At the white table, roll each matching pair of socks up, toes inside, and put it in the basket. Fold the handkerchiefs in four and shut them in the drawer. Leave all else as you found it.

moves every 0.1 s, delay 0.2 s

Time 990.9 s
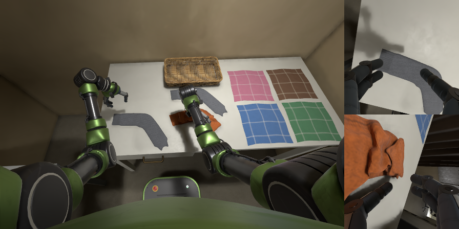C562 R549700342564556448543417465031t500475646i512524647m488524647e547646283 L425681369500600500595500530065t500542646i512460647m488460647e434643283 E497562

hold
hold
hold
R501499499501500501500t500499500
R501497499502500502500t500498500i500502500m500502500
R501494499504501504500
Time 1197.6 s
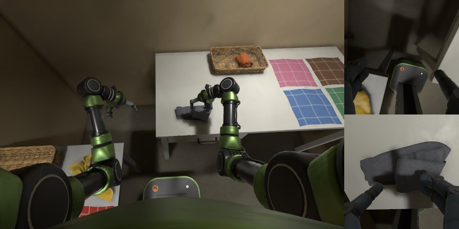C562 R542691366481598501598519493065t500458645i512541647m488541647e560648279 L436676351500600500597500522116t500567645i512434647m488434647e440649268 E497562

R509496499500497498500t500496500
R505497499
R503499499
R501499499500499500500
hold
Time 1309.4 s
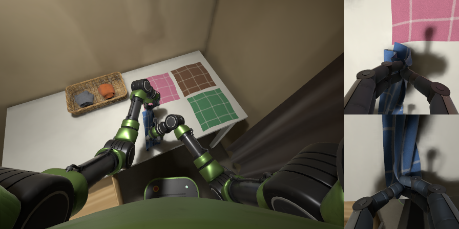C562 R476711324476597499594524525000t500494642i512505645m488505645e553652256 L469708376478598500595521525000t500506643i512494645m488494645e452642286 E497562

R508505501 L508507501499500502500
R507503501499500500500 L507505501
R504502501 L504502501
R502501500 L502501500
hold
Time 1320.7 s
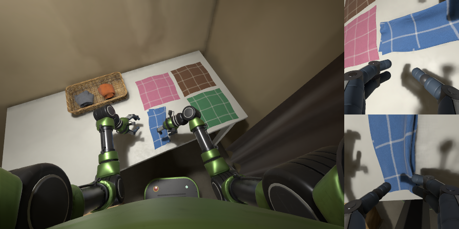C562 R493709334470595496593530519036t500473646i512526647m488526647e554652258 L449708348545577546511547412036t500527645i512474647m488474647e444652254 E497562

R508498509510483501500 L506501499498498500500
R508497509510483500500 L506501499498498500500
R508497509511483500500 L506501499498499500500
R508498509511482500500 L505501500498498500500
R508498509511482501500 L505501500497498500500
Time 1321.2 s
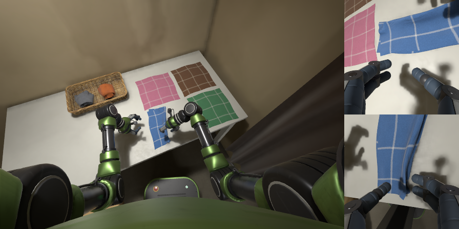C562 R496708339469595503586527544036t500473646i512526647m488526647e553652262 L451708348543578545513544411036t500527645i512474647m488474647e444652255 E497562

R508497510510482501500 L505500500
R508497510510483500500 L506500500498499500500
R508498509511483500500 L506501500498498500500
R507498509511482500500 L506501500497498500500
R506499509511482501500 L506501500497498500500
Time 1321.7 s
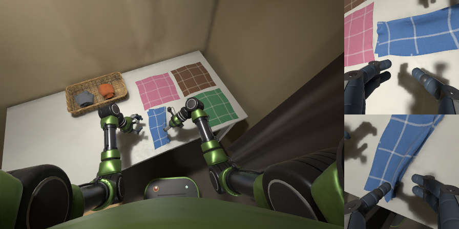C562 R499708343466594509569518570036t500473646i512526647m488526647e553651267 L453709348542580543515540410036t500527645i512474647m488474647e444652256 E497562

R502501508510482501500 L507502500497499500500
R499503507509482501500 L508503500
R495504506509482501500 L509503500497500499500
R493505505509482501500 L510503499497500499500
R491506505509482501500 L510503499497500499500
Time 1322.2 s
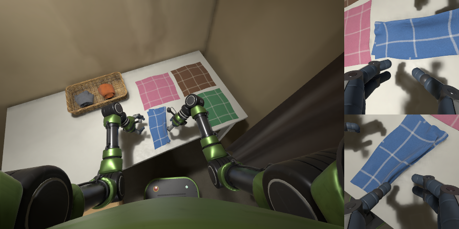C562 R500708348461591514547506588036t500473646i512526647m488526647e552650271 L456710349541582540517536408036t500527645i512474647m488474647e444652257 E497562

R491506505509481501500 L510504499497500500500
R491506505509481501500 L510504500497500500500
R491506505509481501500 L510504500497500499500
R491506505509482501500 L510504500497500499500
R491506505509482501500 L510504500497500499500
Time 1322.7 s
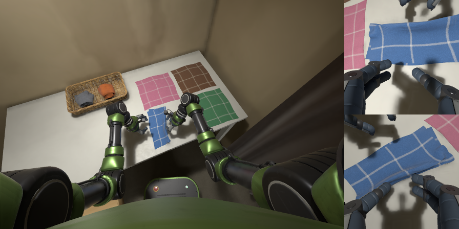C562 R496711350455588515519493598036t500473646i512526647m488526647e549648277 L461712349542583536518532407036t500527645i512474647m488474647e445651259 E497562

R491506505509482501500 L510504500497500499500
R491506505509482500500 L510503500497500499500
R492505505508485500500 L509503500
R494504503506488500500 L507502499498500500500
R496502502504492501500 L505501499
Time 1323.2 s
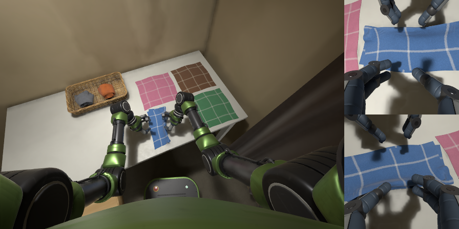C562 R492714353450586513491480598036t500473646i512526647m488526647e546646282 L465714349543584532518527405036t500527645i512474647m488474647e445651262 E497562

hold
R500500500501498500500
hold
hold
hold
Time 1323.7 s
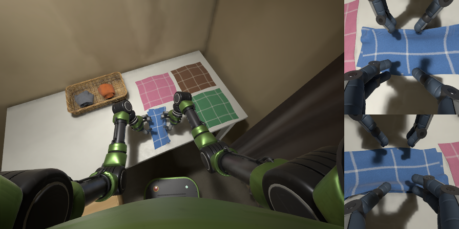C562 R490715354448585512482475595036t500473646i512526647m488526647e545645284 L467715349543585531518525405036t500527645i512474647m488474647e445651263 E497562

R500500499 L501500499
R500501499 L501501499499500500500
R498503499498500500500 L503503500498500499500
R497506499497500499500 L504506501496500499500
R496509499495500499500 L506510501495500499500
R496511499494500499500 L507512502494500499500
R496512499494500499500 L506512501494500499500
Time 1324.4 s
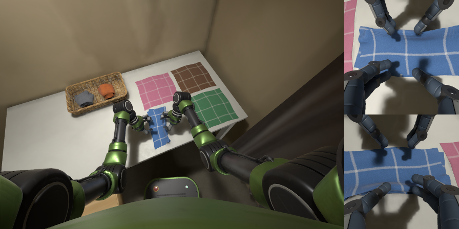C562 R489716354449585511482477596036t500473646i512526647m488526647e544645286 L468716349544585529518523404036t500527645i512474647m488474647e445650265 E497562

R497511499495500499500 L505511501495500499500
R498510499 L503509499
R499508498498500500500 L502508499498500500500
R500506499498500500500 L501506499
R500504499 L501505499499500500500
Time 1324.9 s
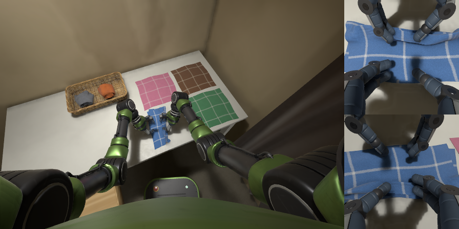C562 R488722353450586504481485597036t500473646i512526647m488526647e541641292 L470722350545586522519515403036t500527645i512474647m488474647e445649271 E497562

R500504499
R500504499 L500503500t500501501
Lt500502501
hold
Rt500498501 Lt500502501
